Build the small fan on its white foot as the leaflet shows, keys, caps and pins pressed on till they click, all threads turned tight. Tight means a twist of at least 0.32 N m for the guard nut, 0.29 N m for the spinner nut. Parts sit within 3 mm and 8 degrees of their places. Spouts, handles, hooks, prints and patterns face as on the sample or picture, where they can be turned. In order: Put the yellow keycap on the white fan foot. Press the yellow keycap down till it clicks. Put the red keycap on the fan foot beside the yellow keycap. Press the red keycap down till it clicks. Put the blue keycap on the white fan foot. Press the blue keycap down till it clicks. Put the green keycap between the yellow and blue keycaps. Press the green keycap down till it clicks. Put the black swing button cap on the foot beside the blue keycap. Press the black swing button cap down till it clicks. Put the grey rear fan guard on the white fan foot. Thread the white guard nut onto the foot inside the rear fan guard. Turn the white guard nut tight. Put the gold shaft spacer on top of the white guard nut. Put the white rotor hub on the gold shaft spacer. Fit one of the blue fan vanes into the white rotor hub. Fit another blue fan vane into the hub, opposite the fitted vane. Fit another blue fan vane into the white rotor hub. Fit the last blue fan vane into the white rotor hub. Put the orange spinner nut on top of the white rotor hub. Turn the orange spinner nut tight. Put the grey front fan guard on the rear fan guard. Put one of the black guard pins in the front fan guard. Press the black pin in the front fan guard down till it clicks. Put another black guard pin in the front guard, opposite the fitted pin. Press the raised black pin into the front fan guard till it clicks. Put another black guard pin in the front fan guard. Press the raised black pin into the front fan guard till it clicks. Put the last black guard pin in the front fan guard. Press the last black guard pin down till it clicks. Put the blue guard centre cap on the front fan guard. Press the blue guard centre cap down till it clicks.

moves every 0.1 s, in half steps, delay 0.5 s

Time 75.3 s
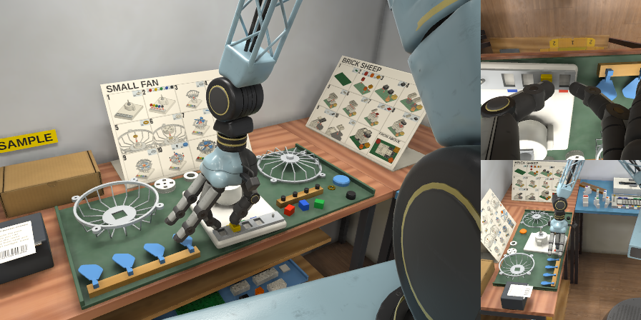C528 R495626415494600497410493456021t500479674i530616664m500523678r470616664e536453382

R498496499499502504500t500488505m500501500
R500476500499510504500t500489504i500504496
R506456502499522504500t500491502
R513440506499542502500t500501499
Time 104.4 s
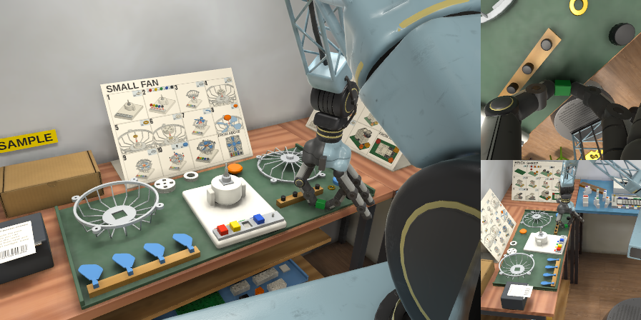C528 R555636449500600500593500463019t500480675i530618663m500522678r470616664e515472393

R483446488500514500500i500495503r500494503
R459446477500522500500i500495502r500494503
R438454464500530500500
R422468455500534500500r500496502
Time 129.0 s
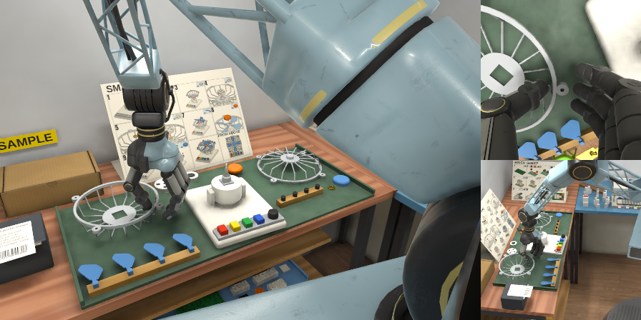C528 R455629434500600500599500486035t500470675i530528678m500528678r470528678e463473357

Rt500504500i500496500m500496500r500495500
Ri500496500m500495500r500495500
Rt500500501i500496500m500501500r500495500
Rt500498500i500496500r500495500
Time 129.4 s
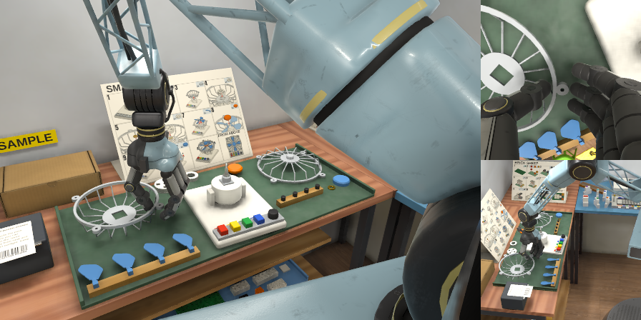C528 R455629434500600500599500486026t500474675i530523678m500523678r470522678e463473357

Ri500496500r500495500
Rt500499500i500496500r500495500
Ri500496500r500495500
Ri500496500
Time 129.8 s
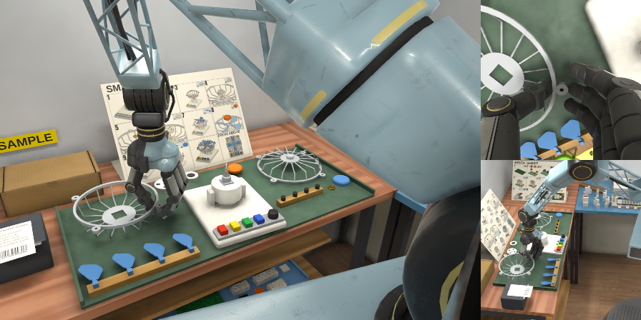C528 R455629434500600500599500486019t500477675i530518678m500520678r470516678e463473357

Ri500496500
Ri500496500
Rt500504499i500499499m500498499r500498499
Rt500516494i500494497m500492497r500492496
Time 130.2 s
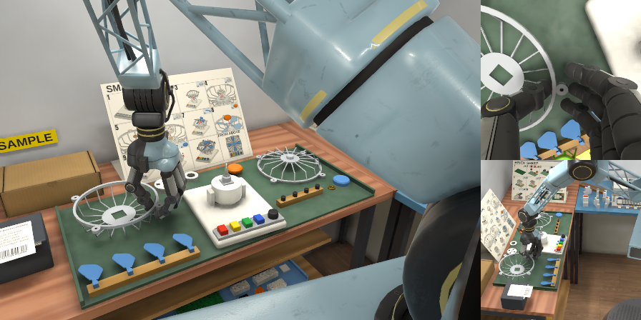C528 R455629434500600500599500486022t500476676i530514678m500521678r470510678e463473357

Rt500502500i500498500m500498500r500499500
Rt500502499i500500501m500499500
Rt500511496i500497499m500492498r500497499
Rt500522490i500490495m500486495r500490495
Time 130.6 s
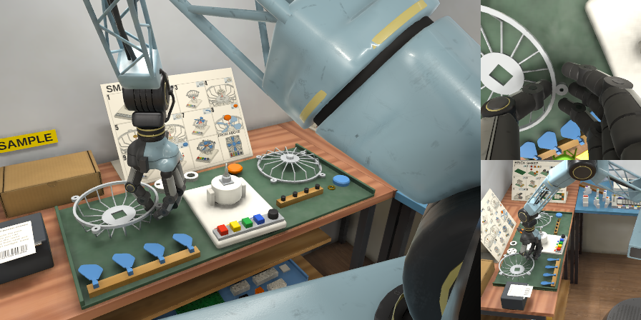C528 R455629434500600500599500486022t500476676i530509678m500521678r470507678e463473357

Rt500525488i500489494m500484494r500488494
Rt500524489i500491496m500481493r500490495
Rm500479493
hold
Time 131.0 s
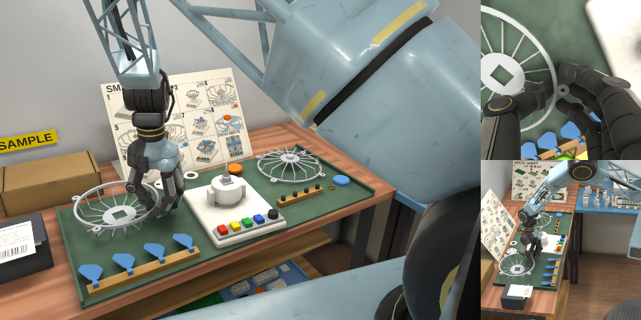C528 R455629434500600500599500486019t500479675i530507677m500521678r470504677e463473357

Rt500522489r500491496
Rm500479492
R500498500
R500488500
R502474501
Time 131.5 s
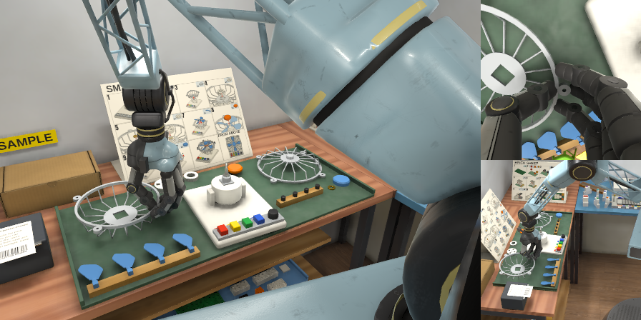C528 R455630434500600500599500486015t500483674i530500674m500522678r470499675e463473357

R504454499
R506438500500502500500
R514420502500504500500
R527408502500506500500
R543406505500506500500
R556410507499506498500
R570422509499506498500
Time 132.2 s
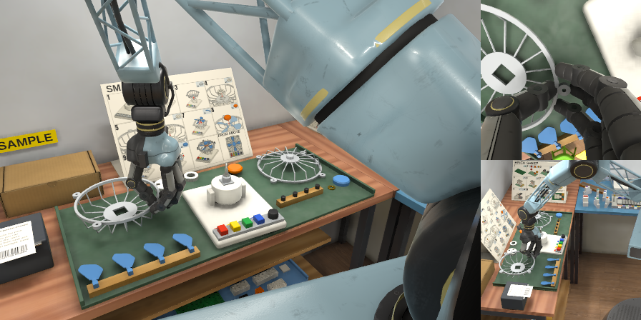C528 R455625434501600500599499486015t500483674i530500674m500522678r470499675e464470355

R583434511499508498500
R595446512498508499500e540466498
R599458511498508499500
R601468512501506498500
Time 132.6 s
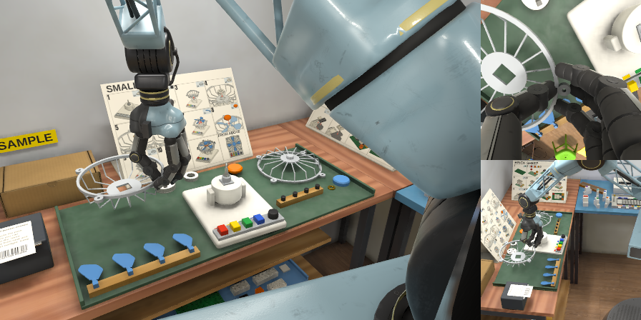C528 R460607435501600500598499482015t500483674i530500674m500522678r470499675e469459349

R605476511501506498500
R605484513499506498500
R607490514499508498500
R600496514
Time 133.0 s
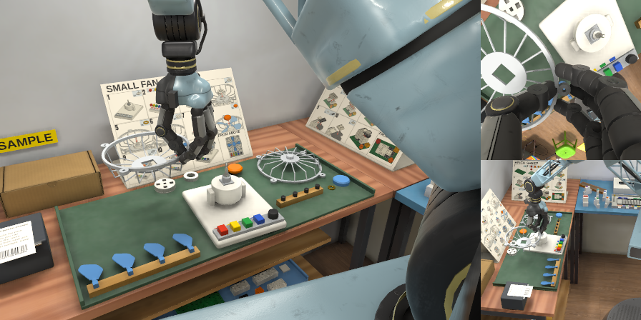C528 R476593437503600499597497477015t500483674i530500674m500522678r470499675e477451347

R591500509500506500500
R569514507
R546526506501504498500t500521490m500478492
R524528503
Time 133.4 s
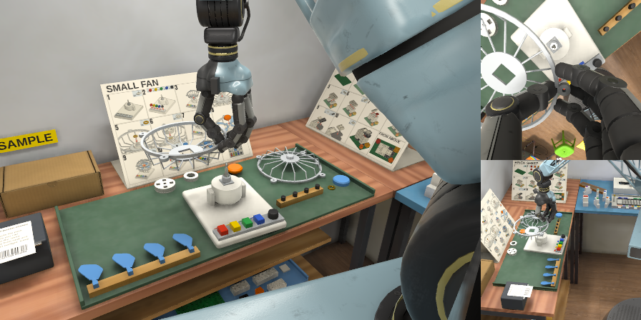C528 R498588439504600499596496473015t500483674i530500674m500522678r470499675e486446349

R510520501
R502510501
hold
hold
